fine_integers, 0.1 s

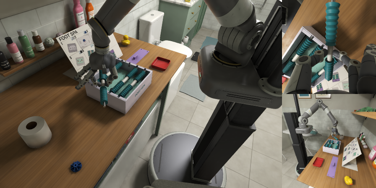R 586 74 172, 5 2 -100, 93 37 5, 12, tips 0 -15 175, 30 117 164, 0 20 177, -30 126 155. Base. Camera 317 683 731, 10 -71 -69, -98 -19 6
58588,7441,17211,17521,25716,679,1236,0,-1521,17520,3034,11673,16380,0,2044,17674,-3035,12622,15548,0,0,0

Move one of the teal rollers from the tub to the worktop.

59127,13853,15830,13927,27884,849,26,0,-555,17177,3034,12202,15896,0,891,17352,-3034,12629,15540,23,0,0
